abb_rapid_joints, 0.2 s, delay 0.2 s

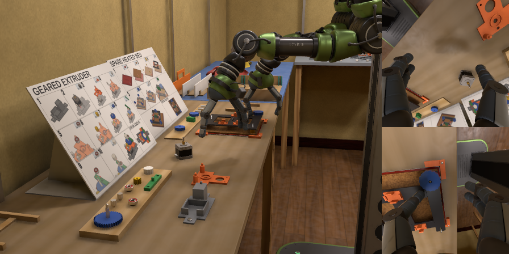R joints -44 -22 107 -25 -63 -129, 294 -57 52, -12 0 -99, -99 0 12, 78, tips 0 -50 146, 12 45 147, -12 45 147. L joints 13 -21 113 -23 -58 -142, 370 328 96, 0 0 -100, 71 71 0, 122, tips 0 70 146, 12 -69 147, -12 -69 147. Torso joints 788. Base. Camera 147 1482 444, 26 -93 -28, -97 -26 -2
T_ROB_R: MoveAbsJ [-44.0,-21.7,107.2,-25.3,-62.5,-128.9], vmax, fine, tool0;
T_ROB_R: g_MoveTo 78.0;
T_ROB_R: Set_thumb [0.0,-49.9,145.6];
T_ROB_R: Set_index [11.5,45.0,146.6];
T_ROB_R: Set_middle [-11.5,45.3,146.7];
T_ROB_L: MoveAbsJ [13.4,-21.0,113.0,-23.3,-58.3,-142.0], vmax, fine, tool0;
T_ROB_L: g_MoveTo 121.5;
T_ROB_L: Set_thumb [0.0,70.0,145.8];
T_ROB_L: Set_index [11.5,-68.6,147.0];
T_ROB_L: Set_middle [-11.5,-68.6,146.8];
Set_torso [787.6];
Set_base [0.0,0.0,0.0];

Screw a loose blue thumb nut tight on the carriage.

T_ROB_R: MoveAbsJ [-43.5,-21.6,107.1,-25.2,-62.3,-129.5], vmax, fine, tool0;
T_ROB_R: g_MoveTo 75.0;
T_ROB_R: Set_thumb [0.0,-47.4,145.5];
T_ROB_R: Set_index [11.5,45.8,146.5];
T_ROB_L: MoveAbsJ [13.4,-21.0,113.0,-23.2,-58.3,-142.0], vmax, fine, tool0;
T_ROB_L: Set_index [11.5,-69.3,147.0];
T_ROB_L: Set_middle [-11.5,-69.3,146.9];
